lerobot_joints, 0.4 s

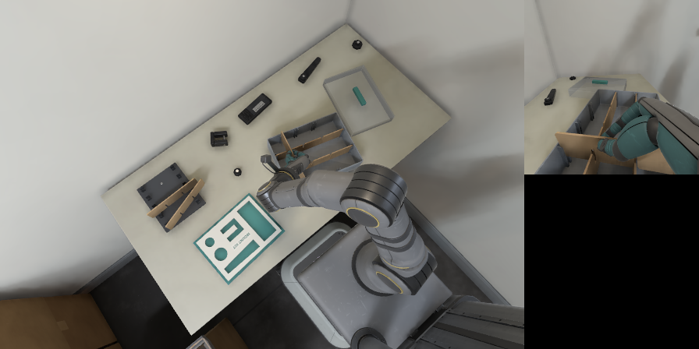R joints -8 29 14 124 104 -66 30, 456 -33 90, 66 -28 -69, -40 -92 -1, 0, tips 13 32 104, 14 43 105, 6 37 56. Torso joints 537. Base. Camera 218 245 992, 26 -17 -95, -62 -78 -3
{"j1.pos": -8.2, "j2.pos": 29.2, "j3.pos": 13.9, "j4.pos": 123.8, "j5.pos": 103.7, "j6.pos": -66.0, "j7.pos": 30.0, "grip.pos": 0, "thumb_x.pos": 13.0, "thumb_y.pos": 31.5, "thumb_z.pos": 104.3, "index_x.pos": 13.9, "index_y.pos": 43.2, "index_z.pos": 105.4, "middle_x.pos": 5.7, "middle_y.pos": 37.0, "middle_z.pos": 56.5, "t1.pos": 537.1, "forward.pos": 0.0, "left.pos": 0.0, "turn_left.pos": 0.0}

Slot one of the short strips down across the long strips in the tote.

{"j1.pos": -8.7, "j2.pos": 31.6, "j3.pos": 13.5, "j4.pos": 123.3, "j5.pos": 102.5, "j6.pos": -65.7, "j7.pos": 32.1, "grip.pos": 0, "thumb_x.pos": 14.0, "thumb_y.pos": 38.1, "thumb_z.pos": 102.4, "index_x.pos": 14.0, "index_y.pos": 42.4, "index_z.pos": 104.3, "middle_x.pos": 5.7, "middle_y.pos": 37.0, "middle_z.pos": 56.1, "t1.pos": 537.0, "forward.pos": -0.1, "left.pos": 0.1, "turn_left.pos": 0.0}
